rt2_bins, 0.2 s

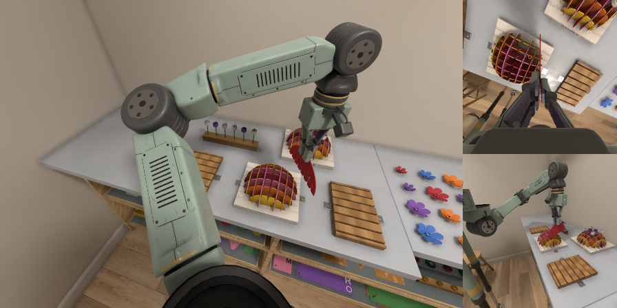R 575 -227 181, 0 -1 -100, 9 -100 1, 1. Base. Camera 238 -5 514, 72 -4 -70, -6 -100 0

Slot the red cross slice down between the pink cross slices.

0 129 147 128 127 128 100 255 128 128 128
